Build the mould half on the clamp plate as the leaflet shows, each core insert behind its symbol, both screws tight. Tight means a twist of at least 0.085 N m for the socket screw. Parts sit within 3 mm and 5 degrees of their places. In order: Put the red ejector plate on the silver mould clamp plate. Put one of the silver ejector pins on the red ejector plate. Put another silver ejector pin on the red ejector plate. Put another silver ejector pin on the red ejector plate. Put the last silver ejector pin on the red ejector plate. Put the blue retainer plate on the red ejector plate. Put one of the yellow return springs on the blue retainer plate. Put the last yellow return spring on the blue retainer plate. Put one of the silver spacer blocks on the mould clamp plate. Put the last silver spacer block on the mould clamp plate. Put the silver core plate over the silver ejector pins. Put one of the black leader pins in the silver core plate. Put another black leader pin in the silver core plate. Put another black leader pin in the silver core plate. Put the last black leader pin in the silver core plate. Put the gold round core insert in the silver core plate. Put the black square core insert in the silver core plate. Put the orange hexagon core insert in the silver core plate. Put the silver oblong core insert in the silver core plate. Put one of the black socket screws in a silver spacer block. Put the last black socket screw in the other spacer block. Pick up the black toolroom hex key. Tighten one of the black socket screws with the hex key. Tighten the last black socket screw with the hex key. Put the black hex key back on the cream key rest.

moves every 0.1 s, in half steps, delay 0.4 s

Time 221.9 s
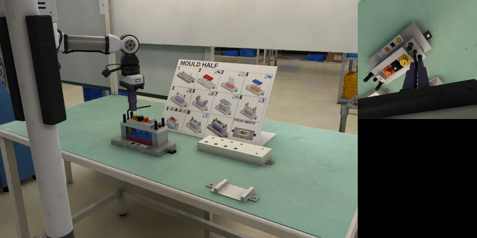C517 R457583545500600500447500585004e373517510

R478500505500376500500
R478500499500374500500
R478500495500374500500
R479498489500374500500
R483498487500374500500
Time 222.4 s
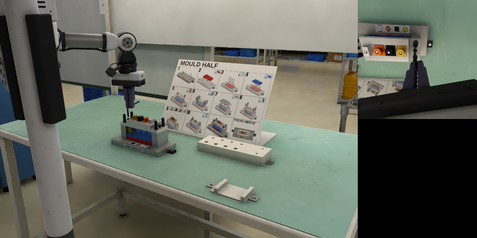C517 R453582548500600500401500514004e371515508

R487500483500374500500
R491500480500374500500
R495500478500374500500
R499500478500374500500
R503500478500374500500e500486496
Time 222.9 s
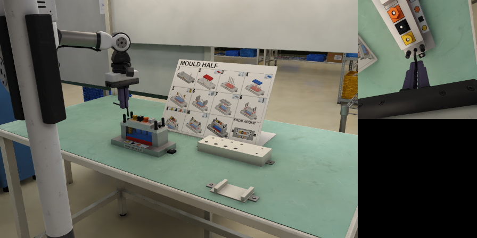C517 R448581545499600501441500419004e368510505

R509500480502374500500
R513500481502374500500
R517500485500374500500
R519500489500374498500
R522500493500374500500
